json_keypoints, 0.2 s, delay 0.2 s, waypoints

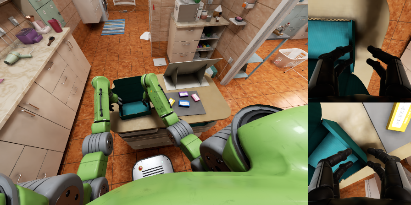R 498 -89 945, 2 0 -100, -65 -76 -1, 35, tips 18 -25 146, 18 26 147, -18 26 146, -18 -26 147. L 541 163 945, 1 -1 -100, 1 100 -1, 34, tips 19 26 146, 18 -24 145, -18 -24 145, -18 26 147. Base. Head -14 57. Camera 97 -17 1600, 53 -13 -84, -24 -97 0
{"right": {"points": [496.5, -89.8, 1065.0, 516.3, -68.5, 945.4, 480.5, -110.1, 944.6], "thumb": [18.1, -25.3, 145.8], "index": [18.4, 25.6, 146.7], "middle": [-18.4, 26.0, 146.4], "ring": [-18.4, -25.5, 146.7]}, "left": {"points": [539.6, 164.2, 1064.9, 541.1, 189.6, 944.5, 540.6, 135.9, 945.2], "thumb": [18.7, 25.5, 146.4], "index": [18.4, -24.2, 145.1], "middle": [-18.4, -24.3, 145.5], "ring": [-18.4, 26.0, 146.8]}, "base": [0.0, 0.0, 0.000], "head": [-0.245, 0.993]}

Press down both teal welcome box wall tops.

{"right": {"points": [498.7, -89.2, 1061.0, 516.6, -68.2, 940.9, 480.2, -110.4, 941.1], "thumb": [19.2, -27.0, 147.7], "index": [18.4, 25.3, 146.5], "middle": [-18.4, 25.5, 146.4], "ring": [-18.4, -25.6, 146.8]}, "left": {"points": [538.8, 163.1, 1060.9, 539.2, 192.0, 940.9, 538.6, 134.5, 940.8], "thumb": [18.7, 24.7, 145.8], "index": [18.4, -28.4, 148.3], "middle": [-18.4, -27.2, 147.5], "ring": [-18.4, 25.2, 146.0]}, "base": [0.0, -0.3, 0.000]}
